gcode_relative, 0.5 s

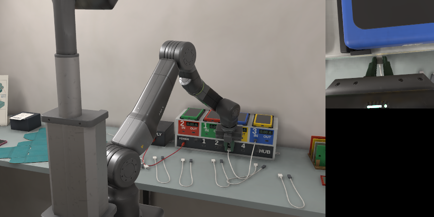R 667 -277 43, 41 -1 -91, -1 -100 1, 15. Base. Camera -849 -439 641, 92 29 -27, 30 -95 1

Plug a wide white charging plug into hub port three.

G91 G1 X-0.5 Y0.0 Z0.6 A0.4 B0.3 C0.0 S29.9
M100 (base) -0.2 0.0 0.0
